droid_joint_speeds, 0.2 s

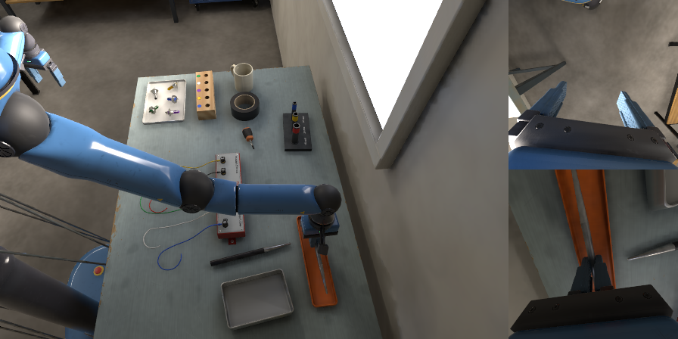R joints 76 43 45 -5 -87 -96, 206 -796 43, -8 -3 -100, -35 94 0, 11. L joints 10 29 84 0 -113 -10, 589 306 122, 0 0 -100, 0 100 0, 94. Torso joints 750. Base. Camera -188 -728 976, 54 15 -83, 24 -97 -2

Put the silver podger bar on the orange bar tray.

[0.00, 0.00, -0.21, -0.02, 0.21, 0.05, 1.00, 0.00, 0.00, -0.01, 0.00, 0.00, 0.00, 0.00, 0.000, 0.000, 0.000, 0.00]
